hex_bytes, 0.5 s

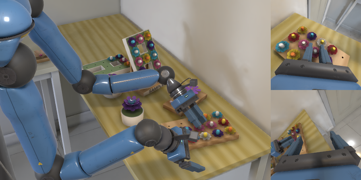R 177 793 825, 69 65 30, 5 38 -92, 94. L 230 863 1069, 57 59 -57, -71 0 -71, 25. Base. Camera 922, -1 55 83, 100 2 0

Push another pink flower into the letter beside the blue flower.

8008008008008008000007D57FF822800800800E71800800800
